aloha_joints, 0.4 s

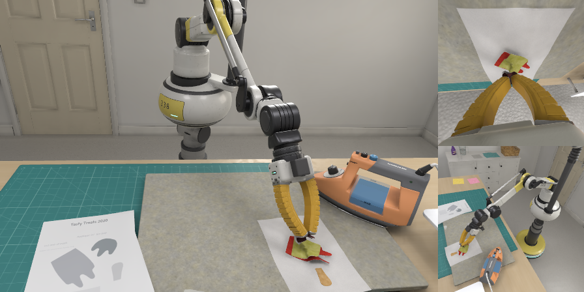R joints -57 72 117 3 50 -4, 521 789 969, 31 56 -77, -87 49 0, 2. Torso joints 214. Camera 1079 946 1473, -71 -52 -48, -62 78 6
[-1.003, 1.256, 2.046, 0.046, 0.879, -0.075, 0.02, 0.214]

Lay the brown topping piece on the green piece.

[-1.027, 1.349, 2.061, 0.000, 0.871, -0.002, 0.05, 0.214]
